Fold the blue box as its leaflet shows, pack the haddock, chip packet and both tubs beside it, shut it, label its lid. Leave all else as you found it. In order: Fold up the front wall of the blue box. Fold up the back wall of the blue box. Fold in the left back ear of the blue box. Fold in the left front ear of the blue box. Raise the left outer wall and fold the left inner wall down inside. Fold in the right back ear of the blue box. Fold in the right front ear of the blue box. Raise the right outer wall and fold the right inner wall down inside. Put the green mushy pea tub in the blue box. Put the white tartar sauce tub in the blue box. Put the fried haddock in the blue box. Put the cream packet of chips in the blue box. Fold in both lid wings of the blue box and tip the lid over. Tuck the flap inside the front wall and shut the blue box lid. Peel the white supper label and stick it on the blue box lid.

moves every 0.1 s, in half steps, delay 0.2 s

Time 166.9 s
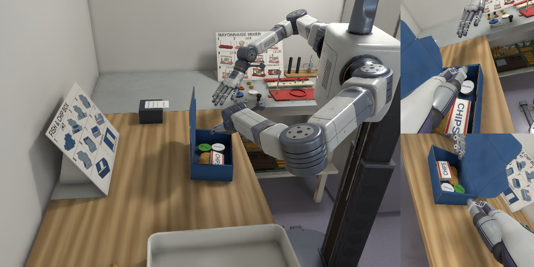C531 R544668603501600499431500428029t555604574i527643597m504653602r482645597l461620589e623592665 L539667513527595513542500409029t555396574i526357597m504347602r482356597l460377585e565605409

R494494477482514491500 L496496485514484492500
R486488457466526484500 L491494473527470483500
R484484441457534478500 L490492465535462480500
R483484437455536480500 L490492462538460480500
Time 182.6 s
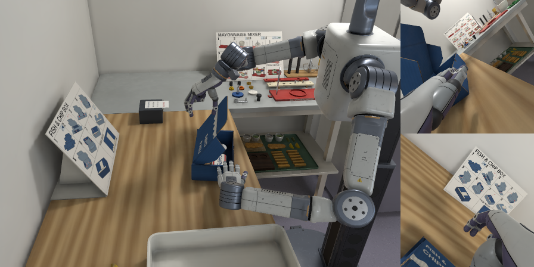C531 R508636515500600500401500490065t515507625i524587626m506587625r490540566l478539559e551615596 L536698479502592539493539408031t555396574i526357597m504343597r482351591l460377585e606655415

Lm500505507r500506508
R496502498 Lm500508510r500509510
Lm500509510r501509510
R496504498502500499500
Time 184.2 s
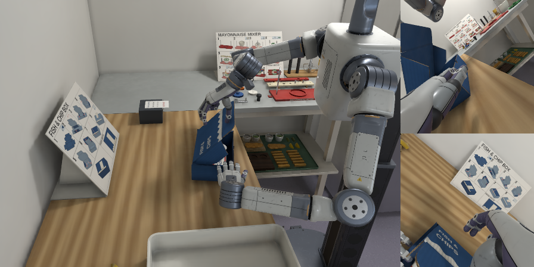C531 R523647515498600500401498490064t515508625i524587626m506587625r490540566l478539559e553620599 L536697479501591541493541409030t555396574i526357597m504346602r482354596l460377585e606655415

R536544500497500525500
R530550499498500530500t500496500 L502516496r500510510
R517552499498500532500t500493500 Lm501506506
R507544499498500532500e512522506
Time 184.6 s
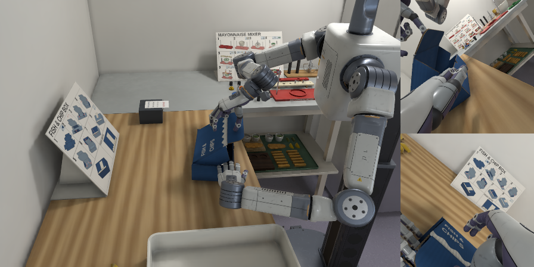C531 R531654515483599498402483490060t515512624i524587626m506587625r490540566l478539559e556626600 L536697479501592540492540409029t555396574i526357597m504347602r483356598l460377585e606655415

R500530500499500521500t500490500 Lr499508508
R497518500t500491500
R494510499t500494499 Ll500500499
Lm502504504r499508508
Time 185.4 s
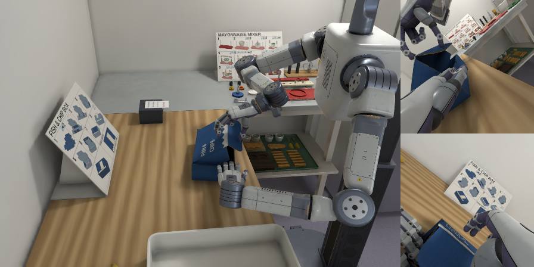C531 R533660514467594496406466490069t515503624i524587626m506587625r490540566l478539559e557629601 L536697479501592540492540409029t555396574i526357597m504348603r483356598l460377584e606655415

R486518501500500510500t501511500i500489500m500489500
R483518501499500508500t501510500i500494500m500495500 Lr499508509
R483516501t501511500i500494500m500495500
R481516502499500506500t501511500i500499500
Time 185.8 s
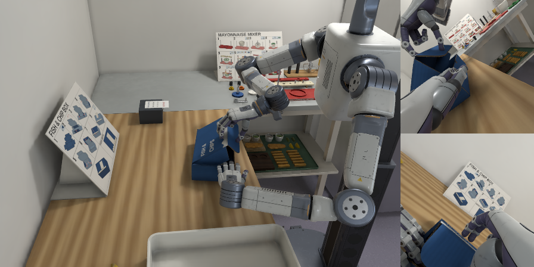C531 R532662515462592496408462490047t514509625i524571626m506570626r490540566l478539559e558630602 L536697479501592540493540409030t555396574i526357597m504346602r482355597l460377585e606655415

R481516502t501512500m500499500
R480518504
R481516502t501505499i500495499m500496499r500500499 Lr500508508
R481514502t501507499i499492498m500494498r500500498l501500499
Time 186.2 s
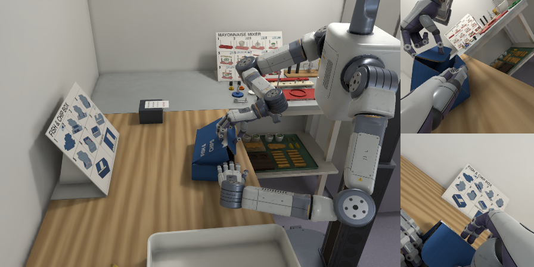C531 R531664515459591495409459490043t514512625i524571626m506569626r490540566l478539559e559631602 L536697479501592540493540409029t555396574i526357597m504347602r482355597l460377585e606655415

R481514502i499493499r500500497l501501498 Lr500508509
R481514502502502496500t500510499i499496499m500497499r500500497l501500498 Lr500508509
R480514504i500498500r500500497l500500498
R481516502503500495500
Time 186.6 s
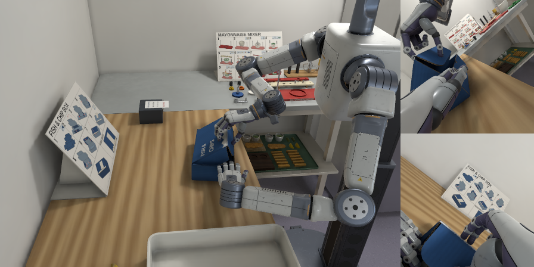C531 R529664515459591495410458490042t515510625i524567625m506567624r490540564l479539558e559630603 L536697479501592540493540409029t555396574i526357597m504347602r482355597l460377585e606655415

R483516504503500495500 Lr501509509
R484514503 L501510494
R485512504502502496500 L502496493m502504504
R487512503 L502484480m502504504
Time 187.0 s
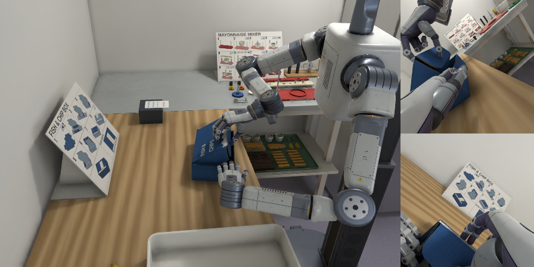C531 R528665515461592495409461490042t515511624i524567625m506567624r490540562l479539556e559630603 L536697479501592540493540409029t555396574i526357597m504347602r482355597l460377585e606655415

L500478459r501507507
R493512501502500499500 L494474441m501500500r502505505
R497516503501500502500t497508500i499496499r499501499l500501499e501498502 L485472430494498499500m500499499
R504524505500500510500 L473466435493498501500m499497497
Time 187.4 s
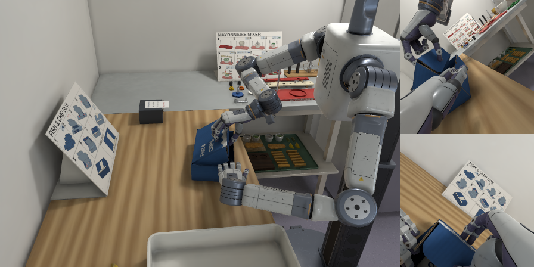C531 R527665515462592495408461490041t517513624i524569626m507568625r491540562l479539556e559630603 L537693475503593537493537408027t555396574i526357597m505351606r482359602l460377585e607652411

R508530504499500521500 L462462456486500501500m498497497r500496496
R512540506500502528500 L451460475480500501500r499493493
R511542504498502530500 L445458483477500500500r499494493
R510536502499500524500 L455468485483500501500m500499499
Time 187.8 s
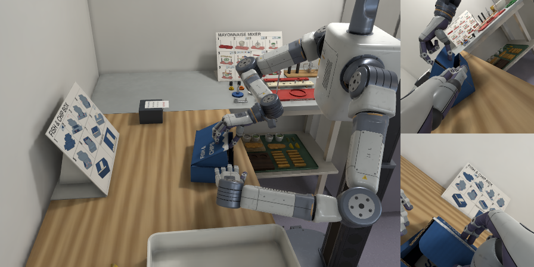C531 R528669515453588494412453491041t516512625i524568625m506568625r490541561l478540555e561634603 L531687464502595531493531405029t555396574i526357597m505348603r483360603l460377585e601646408

R503522500 L475482492490500500500
R498512501501500504500 Lr500499499
hold
hold
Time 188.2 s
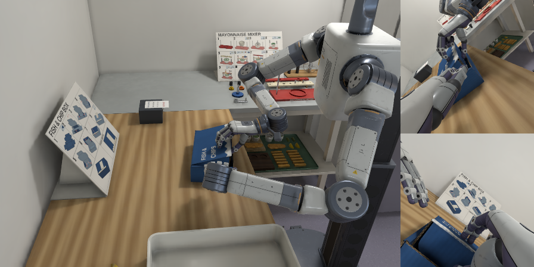C531 R530674515442581494420441492042t515512625i524568625m506568625r490541561l478540555e563637602 L524681462502598521493521402030t555396574i526357597m504346602r482356598l460377585e595644408

Rt498508499
hold
hold
L497502500
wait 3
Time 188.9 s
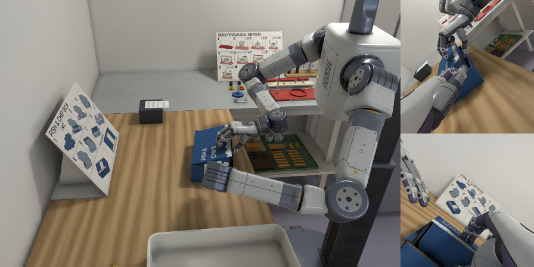C531 R530674515441581493420441492041t514512625i524568625m506569625r490541561l478540555e563637602 L524682462502598521493521402030t555396574i526357597m504346602r482355597l460377585e595644408

R494502499503498485500t498506500i500497500m500497500e491488502
R496498498504498473500t499502500i500499500m500499500
R499496496505498465500t500499500i500501500m500501500
R501498494505498462500t500498500i500504500m500503500
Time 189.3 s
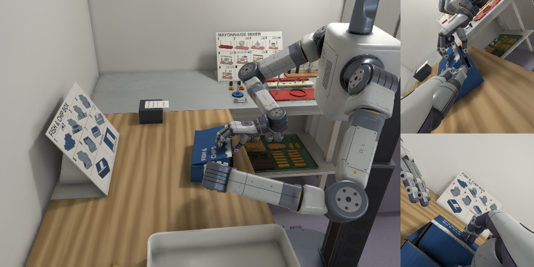C531 R530674515448585494415447491043t514511625i524568626m506569625r490541561l478540555e562636602 L524682462502598521493521402030t555396574i526357597m504346602r482355597l460377585e595644408

R503500495505498462500t500496500i500505500m500505500e490482500
R505502496505498462500t501490499i500519499m500518499r500500502l500500502
R507506497504498463500t501495500i500520499m500519500l500499503 L500502500
R507508499504500463500t501501500i499518499
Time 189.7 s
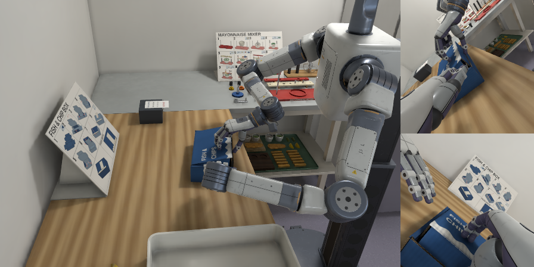C531 R531674515470595497405470489057t514506625i524577626m506577625r490541561l478540556e560633603 L524682462502598521493521402030t555396574i526357597m504346602r482355597l460377585e595644408

R506508501504500463500i499509499m500504500r500500502l501499502
R506510501505500462500i499500500r500500502e491490495
R506514501505500462500i501494501m500497501r500500502e492490493
R506514501504500466500i501493501m500495501l500500501e494492492
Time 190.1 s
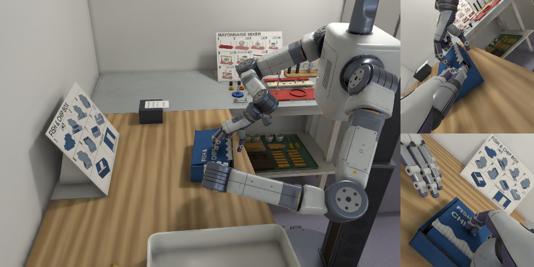C531 R534675515494600499401494488072t515506625i523594625m506593625r490541564l479539559e559632602 L524682462502598521493521402030t555396574i526357597m504346602r482355597l460377585e595644408

R504510502502500478500m500494501e499498496
Rm500494500
Ri500499500m500495500r500499501
Rm500496500
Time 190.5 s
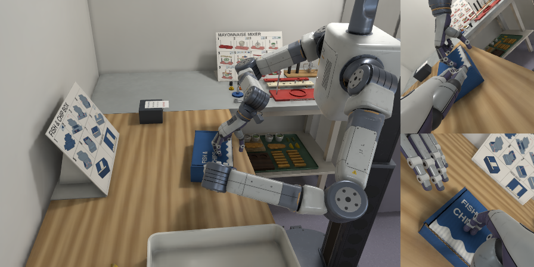C531 R535677515510599501401510488067t515506625i524587626m506589625r490541565l478539560e559631601 L524682462502598521493521402030t555396574i526357597m504346602r482355597l460377585e595644408

Rm500497500
R500504500t500511500i500489500m500488500
R500508500i500488500m500488500
R500494503t500510500i500488500m500488500
R500466503t500510500i500488500m500495500
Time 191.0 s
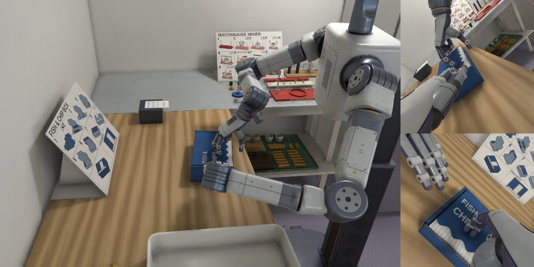C531 R535677515510600501401510488055t515512625i524583626m506579625r490540566l478539560e559631601 L524682462502598521493521402030t555396574i526357597m504346602r482355597l460377585e595644408

R486450524t500509500i500494500m500495500 L498498501
R469466561500500503500t500503500i500495500m500496500 L495496507
R453490597499500506500m500499500e523474595 L492494509498500501500
R447504610498500507500t500505499i499496499m500497499r500500499l501500499e533476602 L492494512
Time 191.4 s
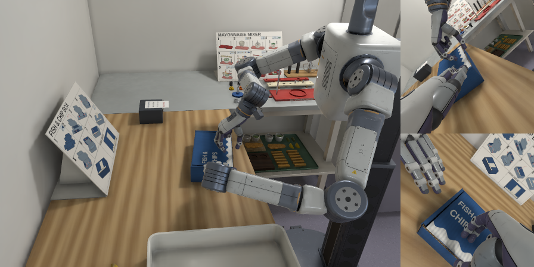C531 R534671517510599501401510488032t515523625i524570626m506570625r490540566l478539560e559628606 L524682462502598521493521402030t555396574i526357597m504346602r482355597l460377585e595644409

R445506614499500508500t500501500i500499500m500499500r500501500l501500500e541476598 L490494510
R445508611501500507500t500506499i500497500m500497500r500500499l500500499e547478593 L490494510
R447508610499500508500t499500500i500501500m500501500r500500501l500500501e551478585 L491494508500498500500
R447508610498500510500m500501500e554478580 L492494509
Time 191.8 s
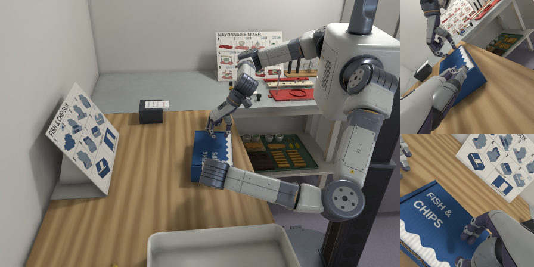C531 R523672539505600501401505488027t515525624i524567625m506568625r490540566l479539559e566623625 L522680464501598520493520402030t555396574i526357597m504346602r482355597l460377585e593644410

R447508610497500515500t500498500e559484573 L492494509497500500500
R447508610498502522500e562484568 L492494512497500500500
R447510610498502530500r500500499l500500499 L490494510
R447508610496502537500 L490494510
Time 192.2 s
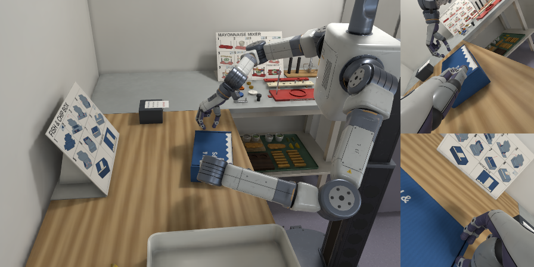C531 R513673560497600499401497488028t515526624i524568625m506568625r490540567l479539560e577620640 L520679465501598519494519402030t555396574i526357597m504346602r482355597l460377585e591644411

R447508607494502543500 L491494508
R447508610495502551500 L492494509
R449510608494502553500 L492494509498500501500
R449510608494502553500 L490494510
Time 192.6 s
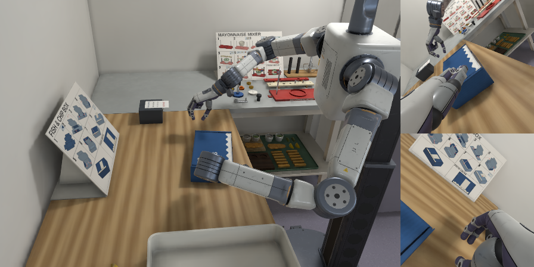C531 R501674581472596497405472490028t515525624i524568625m506568625r490540566l478539559e592620650 L518678467501598519494519402030t555396574i526357597m504346602r482355597l460377585e589644412

R451512601493500549500e559544506 L492494509
R455510588497500544500e546552494 L492496509499498498500
R459508574496500539500e542570479 L493496508
R466506563496500534500e542586463 L494498505
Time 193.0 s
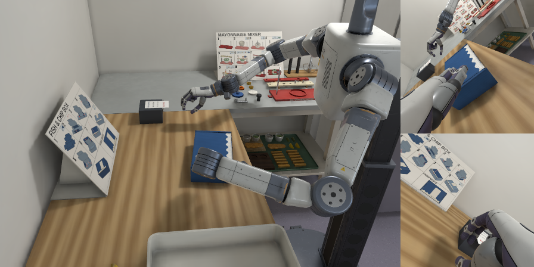C531 R490676601442581494419442492028t515525624i524568625m506568625r490540566l478539559e604627652 L517677469501598518494518402030t555396574i526357597m504346602r482355597l460377585e587644413

R472508558497502528500e536582458 L495498504
R477508552499504524500e520560461 L497496503
R476508547498502522500e500532474 L495496504498500501500
R478506543498500522500e482504491 L495498504
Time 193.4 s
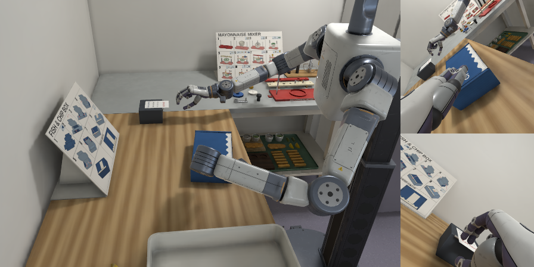C531 R484677614426567493433426494028t515525624i524568625m506568625r490540566l478539559e610642645 L516676470501598518495518402030t555396574i526357597m504346602r482355597l460377585e586644414

R484502528498500517500e480492501
R492498512e488492502
Re497498500
hold
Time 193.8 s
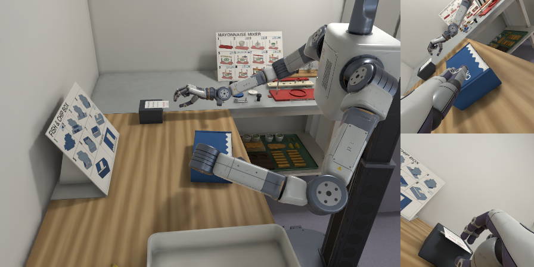C531 R480678621419558492443418495028t515525624i524568625m506568625r490540566l478539559e607642644 L515676471501599517495517402030t555396574i526357597m504346602r482355597l460377585e586644414

R502500499 L500500500
hold
hold
R501500502 L500498500
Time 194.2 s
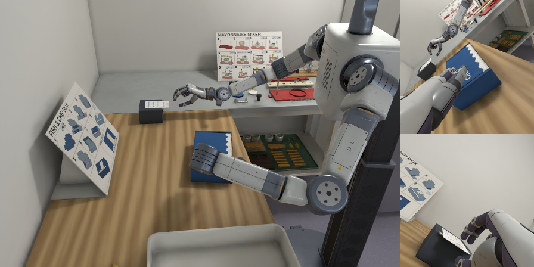C531 R480677621418557492443418495028t515525624i524568625m506568625r490540566l478539559e607642644 L515676471501599517495517402030t555396574i526357597m504346602r482355597l460377585e585644414

hold
R501500502
hold
hold
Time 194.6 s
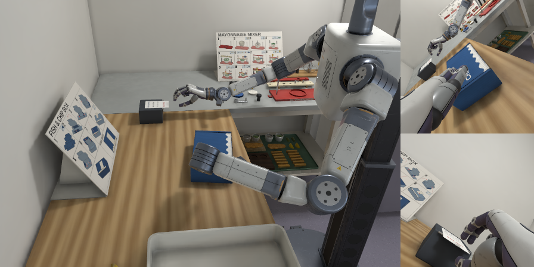C531 R480677621418557492443418495028t515525624i524568625m506568625r490540566l478539559e608642644 L515676471501599517495517402030t555396574i526357597m504346602r482355597l460377585e585644414

R473506499
R448510496
R438510493
R448508496
R459504497
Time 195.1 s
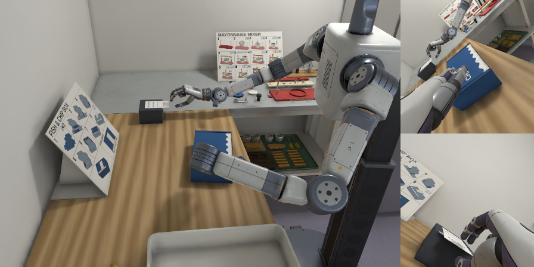C531 R472679621418557492443418495028t515525624i524568625m506568625r490540566l478539559e600642641 L515676471501599517495517402030t555396574i526357597m504346602r482355597l460377585e585644414

R469502499
R480500498
hold
hold
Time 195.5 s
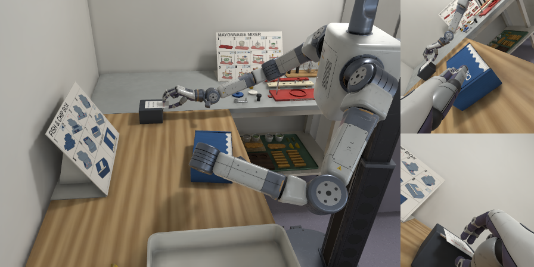C531 R466679620418557492443418495028t515525624i524568625m506568625r490540566l478539559e593641637 L515676471501599517495517402030t555396574i526357597m504346602r482355597l460377585e585644414

hold
Rt500504500i500496500m500495500
hold
Rt500504500i500496500m500495500
Rt500504500i500496500m500495500
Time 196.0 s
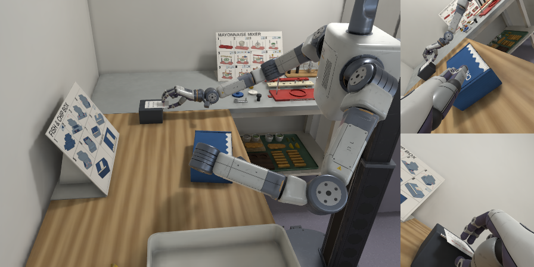C531 R466679620418557492443418495024t515527624i524566625m506566625r490540566l478539559e593641637 L515676471501599517495517402030t555396574i526357597m504346602r482355597l460377585e585644414

Ri500496500m500495500
Rt500503500i500496500m500495500
Rt500503500i500496500m500495500
Rt500504500i500496500m500495500
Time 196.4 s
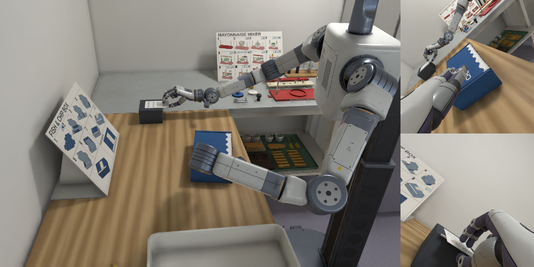C531 R466679620418557492443418495014t515531624i524561625m506560625r490540566l478539559e593641637 L515676471501599517495517402030t555396574i526357597m504346602r482355597l460377585e585644414

Rt500504500i500495500m500495500
Rt500504500i500495500m500495500
Rt500504500i500495500m500499500
Rt499500500m500499499
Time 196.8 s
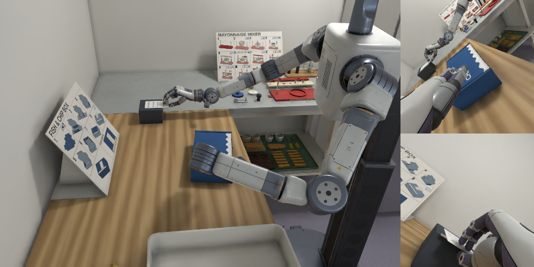C531 R466679620418557492443418495005t515535624i524556625m506554626r490540566l478539559e593641637 L515676471501599517495517402030t555396574i526357597m504346602r482355597l460377585e585644414

Rt500506498i499498499m499496498
Rt501512495i498495497m499492496r500500497l501501498
R500500500t502517494i498494497m499491496
R497490500t502514495i499493497r500500497l501501497
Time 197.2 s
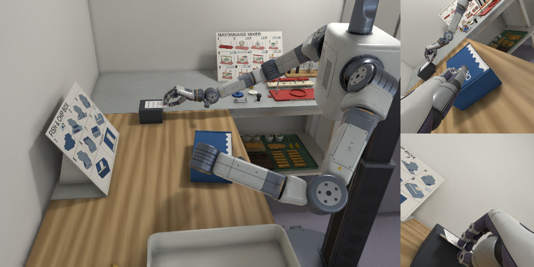C531 R466679620418557492443418495002t515536624i523553625m506554625r490540566l478539559e593641637 L515676471501599517495517402030t555396574i526357597m504346602r482355597l460377585e585644414

R494476499t502512496m499490495r500500497
R492458499l500500498
R492444499i498493497r500500497l500500498
R493430501l500500498
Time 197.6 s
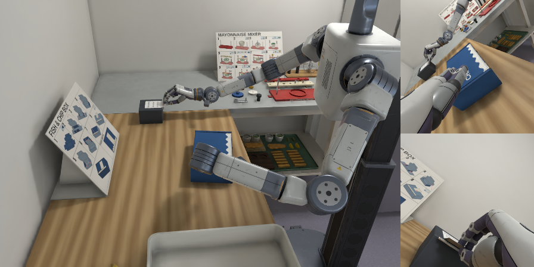C531 R465676620418557493443418495000t515541623i524552625m505552625r490540562l479540556e594641638 L515676471501599517495517402030t555396574i526357597m504346602r482355597l460377585e585644414

R494424499r500501497l500501498e514504504
R496430495e515518493
R500440490r500501498l500501498e514520492
R504446489e508494509
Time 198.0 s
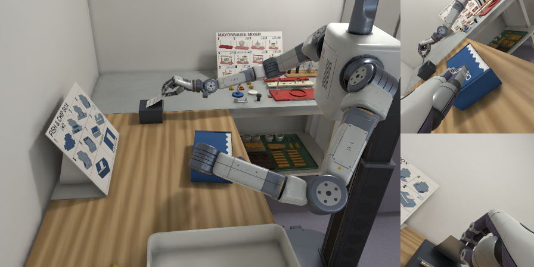C531 R464663620418557493443418495000t515541623i523552625m505551625r490540559l478541553e596642639 L515676471501599517495517402030t555396574i526357597m504346602r482355597l460377585e585644414

R512448480
R531466452501502502500t501511496r500501499l500501499
R552490422500504500500
R566506403
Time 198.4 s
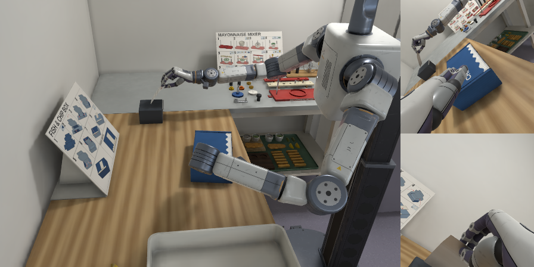C531 R465652617418557493443418495000t515541623i523552625m505551625r490541557l478541552e597636644 L515676471501599517495517402030t555396574i526357597m504346602r482355597l460377585e585644414

R568508399500504500500r499501499e513500507
R568508399500504500500e509510498
R565508399500506500500e506522488
R565506402e507536477
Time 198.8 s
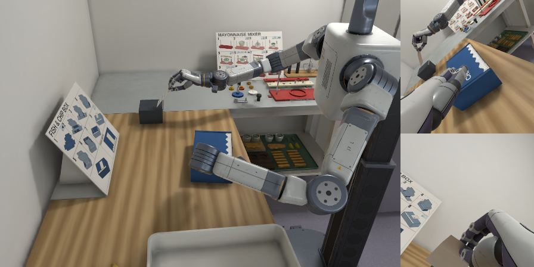C531 R477653599418557495443418496000t515541623i523552625m505551625r490542556l478542551e600636646 L515676471501599517495517402030t555396574i526357597m504346602r482355597l460377585e585644414

R565506399500504500500
R568506399500504500500
R565506399500504500500
R565506402500504500500e495546453
